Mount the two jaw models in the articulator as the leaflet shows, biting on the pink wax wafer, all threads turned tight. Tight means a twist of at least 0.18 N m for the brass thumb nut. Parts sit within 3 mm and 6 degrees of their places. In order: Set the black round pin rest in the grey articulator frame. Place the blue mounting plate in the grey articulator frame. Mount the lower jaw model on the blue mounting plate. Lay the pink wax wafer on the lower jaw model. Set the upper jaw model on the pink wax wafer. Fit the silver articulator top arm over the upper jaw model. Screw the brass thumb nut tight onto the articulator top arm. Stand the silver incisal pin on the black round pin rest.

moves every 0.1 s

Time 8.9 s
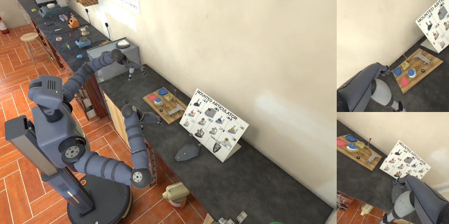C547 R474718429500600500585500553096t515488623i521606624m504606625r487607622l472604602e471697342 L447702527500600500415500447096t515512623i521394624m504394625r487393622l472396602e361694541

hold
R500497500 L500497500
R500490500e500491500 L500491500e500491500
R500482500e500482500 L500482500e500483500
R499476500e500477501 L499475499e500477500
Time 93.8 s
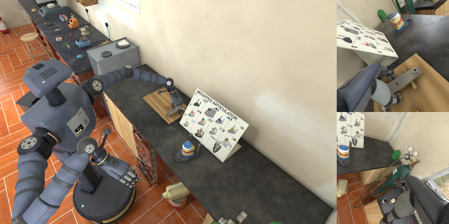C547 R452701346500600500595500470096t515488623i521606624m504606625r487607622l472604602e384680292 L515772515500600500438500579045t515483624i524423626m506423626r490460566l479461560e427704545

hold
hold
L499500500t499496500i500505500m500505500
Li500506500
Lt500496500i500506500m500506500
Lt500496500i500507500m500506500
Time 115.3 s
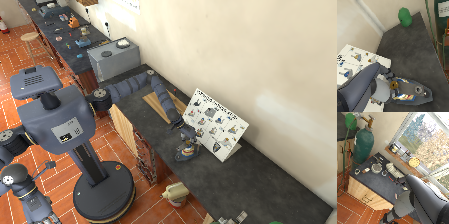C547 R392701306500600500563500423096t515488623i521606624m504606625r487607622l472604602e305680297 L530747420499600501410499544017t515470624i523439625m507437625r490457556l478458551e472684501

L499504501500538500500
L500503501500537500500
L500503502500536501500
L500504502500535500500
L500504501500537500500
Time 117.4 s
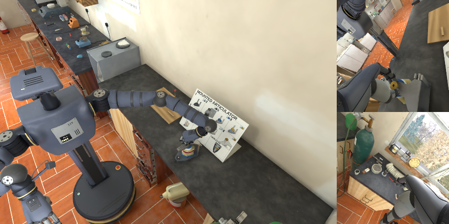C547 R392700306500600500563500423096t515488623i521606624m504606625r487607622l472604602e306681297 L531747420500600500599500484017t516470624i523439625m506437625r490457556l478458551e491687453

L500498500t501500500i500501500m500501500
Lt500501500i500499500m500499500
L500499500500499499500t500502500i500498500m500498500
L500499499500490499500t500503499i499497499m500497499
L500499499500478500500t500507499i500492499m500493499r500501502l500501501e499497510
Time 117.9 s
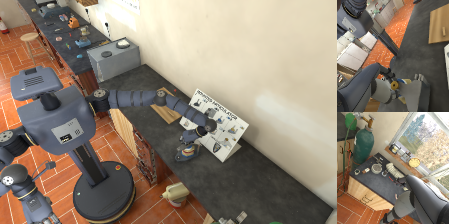C547 R392701306500600500563500423096t515488623i521606624m504606625r487607622l472604602e306681297 L531746420501600500599499489023t516473624i523435626m506434625r490457556l478458551e491686454

L499500500500464500500t499505500i500492500m500494500r500504503l501503503
L500500500500453500500r500501505l501502505
L500500501499449500500i500499500r500501504l500501503
L500499501499448500500r500499505l500500502
L499499501499447500500l500499503
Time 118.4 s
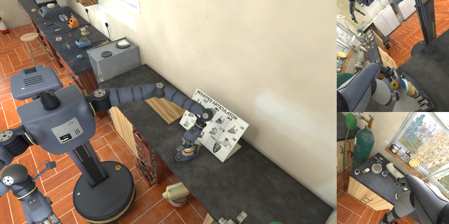C547 R392701306500600500563500423096t515488623i521606624m504606625r487607622l472604602e305680297 L531747420500600501575499566035t515478624i523429625m506428625r490459562l478461556e487686474

L499499500499447500500r500500503
L499499500499448499500r500500502l501500502
L499499500499449499500
L499499500499453499500r500501501l500500501
L499500500499458500500r500501501l500500501
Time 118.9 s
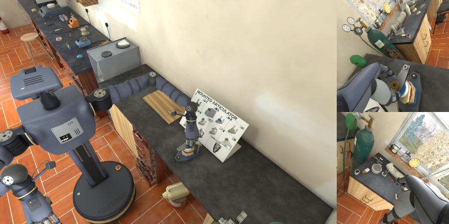C547 R392701306500600500563500423096t515488623i521606624m504606625r487607622l472604602e305680297 L531746420500600501498499600035t515478624i523429625m506428625r490459565l479461559e475685498

L499500499499462500500
L500500499500463499500e490500512
L500499500500464499500
L499499500500464500500
L500500500500462500500
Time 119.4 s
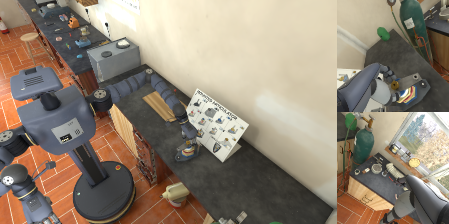C547 R392701306500600500563500423096t515488623i521606624m504606625r487607622l472604602e306681297 L530746420500600501429499570035t515478624i523429625m506428625r490460566l479461559e471684504

L501500499500461500500
L501500499500457500500
L500500499500451500500
Re500500501 L500500500500448499500e522501469
L501500500501447500500
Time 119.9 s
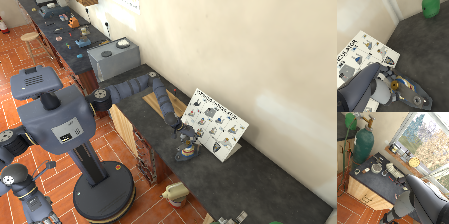C547 R392701306500600500563500423096t515488623i521606624m504606625r487607622l472604602e306681297 L530746420500600499400500494035t515478624i523429625m506428625r490460566l479461559e477685494

L501500500501447500500
L499502500501448501500
L499501500501448501500
L499501500501448501500e517496455
Re499496501 L499500500501455501500
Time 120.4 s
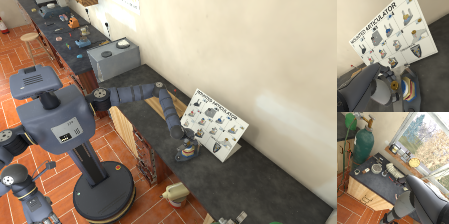C547 R392701306500600500563500423096t515488623i521606624m504606625r487607622l472604602e306681297 L530747420500600499449499414035t515478624i523429625m506428625r490460566l479461559e487687472

L500497500501465501500
L499500500501479501500
hold
hold
L499500500
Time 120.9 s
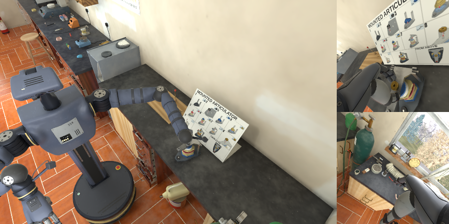C547 R392701306500600500563500423096t515488623i521606624m504606625r487607622l472604602e305680297 L531746420500600500481500402035t515478624i523429625m506428625r490460566l479461559e489688465

Lt500498500i501501500m500501500
Lt500490500i501509500m500510500
L500499500t500488500i500511500m500511500
Lt500494500i500506500m500505500
Lt501492498i499502499m500502499r500500499l500500499
